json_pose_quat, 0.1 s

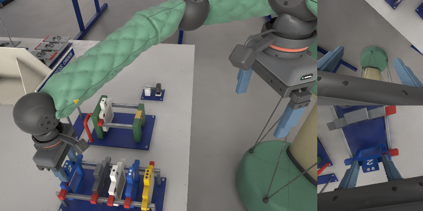R 1050 71 137, 0 0 -100, 42 91 -1, 50. L 641 226 379, 0 0 -100, 0 -100 0, 110. Camera 899 466 674, -19 -70 -68, -96 29 -3
{"right": {"position": [1.050, 0.071, 0.137], "rotation": [0.000, -0.215, -0.977, 0.003], "gripper": 0.050}, "left": {"position": [0.641, 0.226, 0.379], "rotation": [0.000, -1.000, 0.000, 0.001], "gripper": 0.110}}

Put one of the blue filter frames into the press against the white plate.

{"right": {"position": [1.051, 0.071, 0.138], "rotation": [0.002, -0.211, -0.978, -0.001], "gripper": 0.010}}
